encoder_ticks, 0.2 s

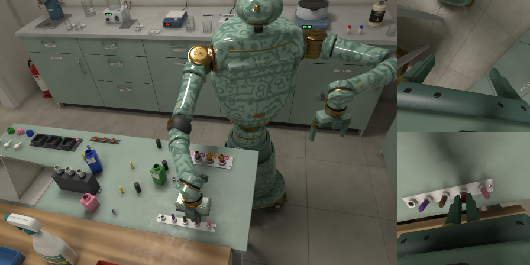R joints 69 27 -37 50 88 -124 71, 617 -355 51, -1 -1 -100, 35 94 -1, 10. L joints 97 51 -91 124 123 -108 108, 399 199 132, 0 0 -100, 0 100 0, 110. Torso joints 322. Base. Camera 1125 -323 952, -72 2 -69, 12 99 -9
2832,2356,1627,2617,3050,640,2852,10,3151,2627,1010,3459,3449,821,3272,110,322,0,0,2048

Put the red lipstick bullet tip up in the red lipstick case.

2831,2355,1627,2614,3048,644,2848,9,3151,2627,1010,3458,3449,821,3271,110,322,0,0,2048
